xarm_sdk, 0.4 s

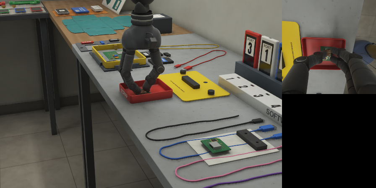R 301 -735 884, -2 2 -100, -71 71 3, 9, tips 0 -18 177, 15 14 178, -15 14 178. Base. Camera -637 -1195 1278, 83 41 -37, 44 -90 -1
arm.set_servo_cartesian([301.3, -735.3, 883.6, 178.4, -0.1, -135.0])
arm.set_gripper_position(50)
arm.move_thumb(0.0, -17.7, 177.1)
arm.move_index(15.2, 13.8, 178.4)
arm.move_middle(-15.2, 13.7, 178.1)
base.move(0.0, 0.0, 0.0)

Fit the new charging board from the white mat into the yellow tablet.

arm.set_servo_cartesian([293.2, -746.1, 933.3, 178.5, -0.1, -135.0])
arm.set_gripper_position(35)
arm.move_thumb(0.0, -14.7, 177.1)
arm.move_index(15.2, 13.4, 178.3)
arm.move_middle(-15.2, 13.6, 178.3)
